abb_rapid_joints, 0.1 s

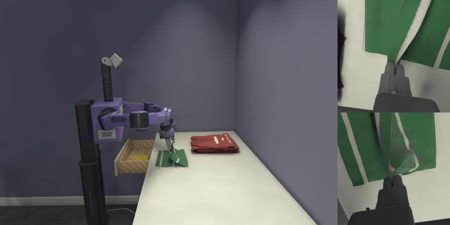R joints 106 53 70 124 -67 -90 15, 438 -165 924, 14 1 -99, 98 -15 14, 2. L joints 78 34 96 106 -76 -103 6, 493 64 901, 18 -6 -98, -97 14 -19, 2. Torso joints 734. Base. Camera 283 -1547 1456, 11 97 -21, 99 -12 -3
T_ROB_R: MoveAbsJ [105.7,53.4,70.1,123.8,-67.1,-89.7,14.9], vmax, fine, tool0;
T_ROB_R: g_MoveTo 2.1;
T_ROB_L: MoveAbsJ [78.0,34.0,96.0,106.1,-76.2,-103.2,5.5], vmax, fine, tool0;
T_ROB_L: g_MoveTo 2.4;
Set_torso [734.5];
Set_base [0.0,0.0,0.0];

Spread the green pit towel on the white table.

T_ROB_R: MoveAbsJ [103.6,54.7,67.0,130.5,-77.0,-86.7,20.9], vmax, fine, tool0;
T_ROB_R: g_MoveTo 5.4;
T_ROB_L: MoveAbsJ [75.2,37.2,94.2,113.1,-84.0,-99.8,8.6], vmax, fine, tool0;
T_ROB_L: g_MoveTo 1.0;
